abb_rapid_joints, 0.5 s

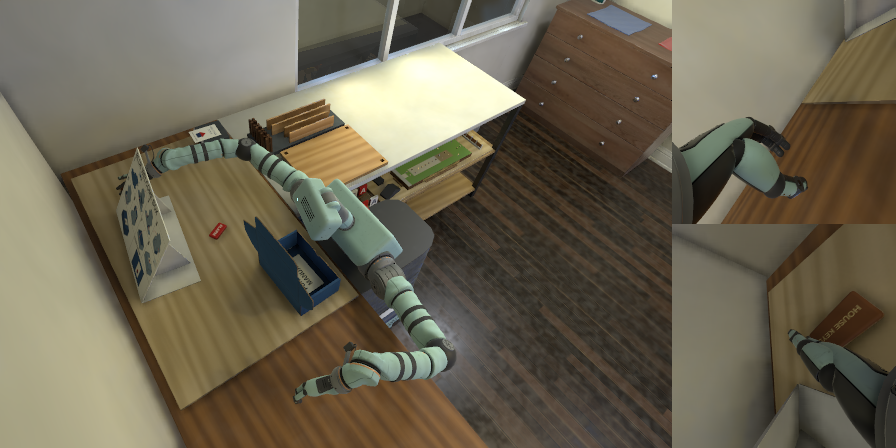R joints 75 100 -45 65 123 -29 128, 750 -604 900, 93 34 12, 30 -56 -77, 26, tips 46 87 63, 23 121 81, 1 132 82. L joints 32 103 28 97 127 -80 25, 600 397 932, 20 -7 -98, -92 34 -21, 40, tips 13 -13 105, 18 -66 105, 4 -65 105. Torso joints 16. Base. Camera 791 614 2050, -42 -45 -79, -80 59 9
T_ROB_R: MoveAbsJ [75.0,100.0,-44.9,65.0,122.5,-29.1,128.2], vmax, fine, tool0;
T_ROB_R: g_MoveTo 26.4;
T_ROB_R: Set_thumb [46.3,87.1,62.7];
T_ROB_R: Set_index [22.7,120.5,81.3];
T_ROB_R: Set_middle [1.1,131.7,82.3];
T_ROB_L: MoveAbsJ [32.3,103.3,28.1,97.0,127.1,-80.5,25.2], vmax, fine, tool0;
T_ROB_L: g_MoveTo 39.9;
T_ROB_L: Set_thumb [12.8,-13.0,104.7];
T_ROB_L: Set_index [17.8,-65.7,105.3];
T_ROB_L: Set_middle [3.6,-65.4,105.4];
Set_torso [15.5];
Set_base [0.0,0.0,0.0];

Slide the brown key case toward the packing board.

T_ROB_R: MoveAbsJ [75.5,101.0,-45.5,65.6,122.0,-31.4,129.9], vmax, fine, tool0;
T_ROB_R: g_MoveTo 28.1;
T_ROB_R: Set_thumb [47.1,87.1,62.9];
T_ROB_R: Set_index [22.7,120.5,81.4];
T_ROB_R: Set_middle [0.7,135.0,76.5];
T_ROB_L: MoveAbsJ [32.3,103.4,28.0,97.0,127.1,-80.3,25.2], vmax, fine, tool0;
T_ROB_L: g_MoveTo 40.1;
T_ROB_L: Set_thumb [12.9,-12.9,104.7];
T_ROB_L: Set_index [17.7,-65.2,105.3];
T_ROB_L: Set_middle [3.7,-65.8,105.7];
Set_base [0.1,0.0,0.0];
